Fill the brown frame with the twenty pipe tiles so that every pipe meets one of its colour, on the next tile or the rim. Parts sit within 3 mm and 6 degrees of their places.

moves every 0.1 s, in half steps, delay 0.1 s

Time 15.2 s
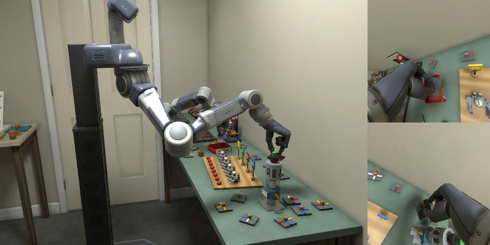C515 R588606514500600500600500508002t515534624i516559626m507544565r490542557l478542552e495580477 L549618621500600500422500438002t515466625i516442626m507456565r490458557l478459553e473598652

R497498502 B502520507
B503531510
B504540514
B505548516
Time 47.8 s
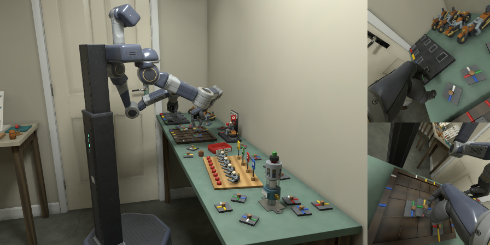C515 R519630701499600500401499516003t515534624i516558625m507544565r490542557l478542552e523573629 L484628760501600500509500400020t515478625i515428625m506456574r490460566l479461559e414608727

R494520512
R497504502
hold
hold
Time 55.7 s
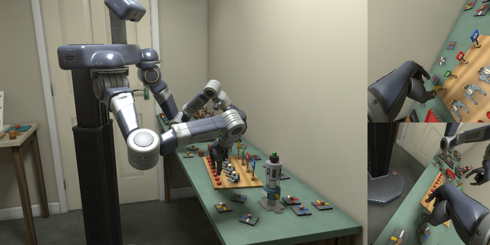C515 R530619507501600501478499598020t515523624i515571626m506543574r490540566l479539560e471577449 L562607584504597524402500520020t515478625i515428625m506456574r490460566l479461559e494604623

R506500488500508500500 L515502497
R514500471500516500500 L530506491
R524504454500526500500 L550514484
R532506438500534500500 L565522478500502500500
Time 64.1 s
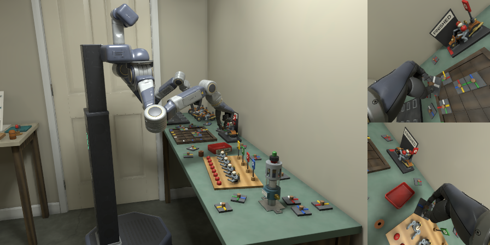C515 R549606610499600499582501557003t515533624i516557626m506545564r490541558l478541552e471580547 L517607714491597522407500462001t516464624i516440626m507456565r490458557l478459552e445599730

hold
hold
hold
hold
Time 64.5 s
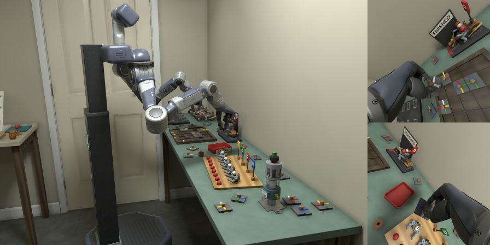C515 R550607608499600500582501557003t515533624i516557626m506545564r490541558l478541552e471580548 L518607713491597523407500463001t516464624i516440626m507456565r490458557l478459552e445599730

hold
hold
hold
hold
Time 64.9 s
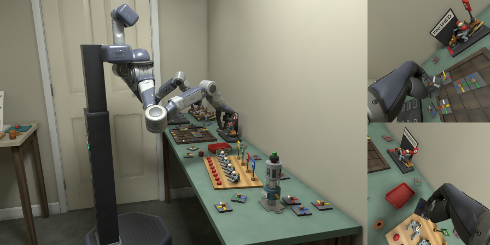C515 R549607609499600500582501557003t515533624i516557626m506545564r490541558l478541552e471580548 L517607713491597522407500462001t516464624i516440626m507456565r490458557l478459552e445599730

L494504512500490500500
L490512524502480499500
L488526535500470497500
L485542545502460496500
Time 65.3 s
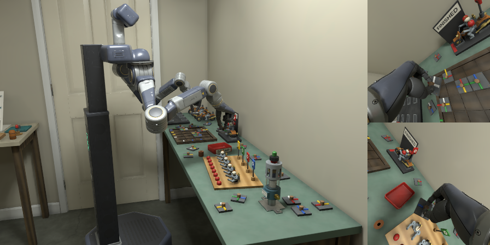C515 R549607609499600500582501557003t515533624i516557626m506545564r490541558l478541552e471580548 L516609716489597522412501453001t516464624i516440626m507456565r490458557l478459552e444600730

L483568552503452498500
L482588554503450498500
L485586545503460498500
L489572530503472498500
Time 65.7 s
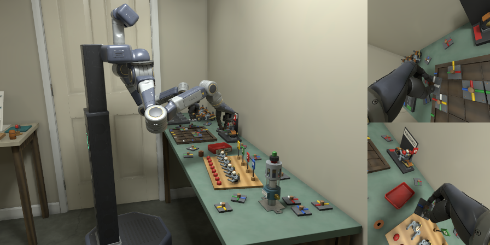C515 R549607609499600500582501557003t515533624i516557626m506545564r490541558l478541552e471580548 L513625727483597519434503425001t516464624i516440626m507456565r490458557l478459552e437605727

L491552519502482499500
L494536512500490500500t500493498i501509497
Rt502508498r500501499 L497518507
L497504502
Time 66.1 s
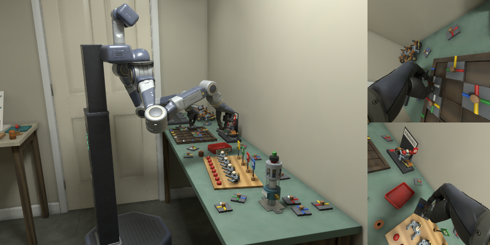C515 R549607609499600500582501557003t515533624i516557626m506545564r490541558l478541552e471580548 L512636731482597518443504418001t516464624i516440626m507456565r490458557l478459552e434607725

L497498500502500499500e503496508
L497498500
hold
L498500501497500500500
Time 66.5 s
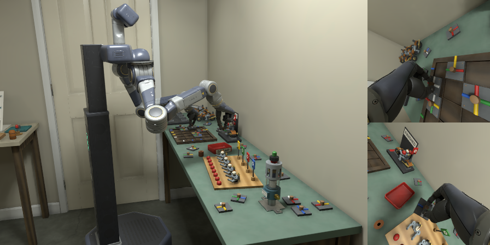C515 R549607609499600500582501557003t516533624i516557626m506545564r490542557l478541552e471580548 L512636731482597518443505418001t515465625i516441626m507456565r490458557l478459552e434607726

L498506501494498495500
L498512501490498490500
L497512500493498490500
L497508500
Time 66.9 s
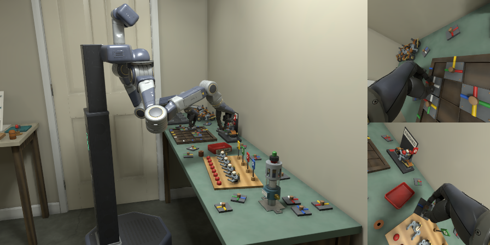C515 R549607609499600500582501557003t516533624i516557626m506545564r490542557l478541552e471580548 L512638731486598513444503417001t515465625i516441626m507456565r490458557l478459552e432608725

L495504503
L492502506
L495502503503500505500
L498502501504500509500
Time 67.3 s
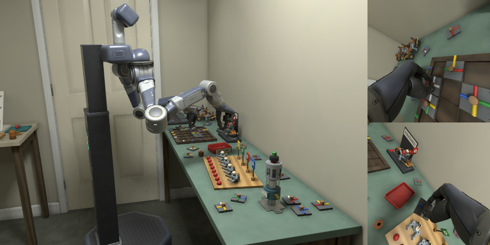C515 R549607609499600500582501557003t516533624i516557626m506545564r490542557l478541552e471580548 L512639731487598513445504417001t516465625i516441625m507456565r490458557l478459552e430609724

L502502499504500509500
L502502499503500505500
L500500500
L499500498
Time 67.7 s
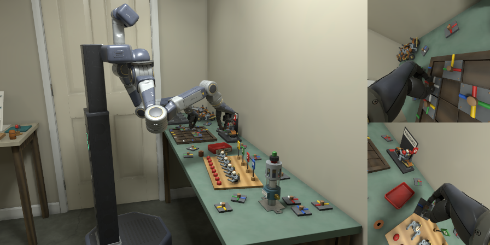C515 R549607609499600500582501557003t516533624i516557626m506545564r490542557l478541552e471580548 L512639731482597516445503417001t515465625i516441625m507456565r490458557l478459552e433607725

L499500498500500500500
hold
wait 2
L498498501t500496499i500504499
Lt501500500i500501500
